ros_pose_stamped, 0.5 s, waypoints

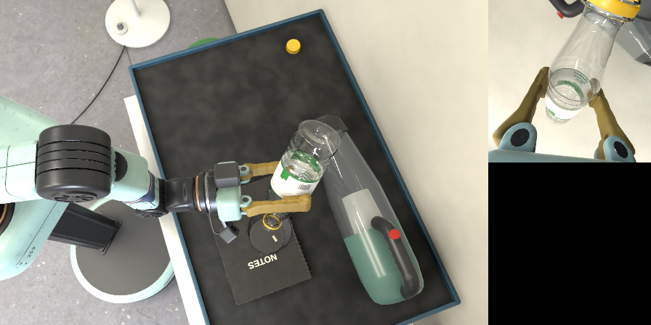R 467 242 1155, 86 51 6, -41 76 -50, 59. Camera 449 81 1750, -11 25 -96, 90 43 1
pose: {position: {x: 0.4669, y: 0.2419, z: 1.1551}, orientation: {x: -0.345, y: 0.592, z: 0.004, w: 0.728}}
gripper: {position: 0.0588}

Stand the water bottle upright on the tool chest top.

pose: {position: {x: 0.4462, y: 0.2644, z: 1.1577}, orientation: {x: -0.462, y: 0.533, z: -0.065, w: 0.706}}
gripper: {position: 0.0490}
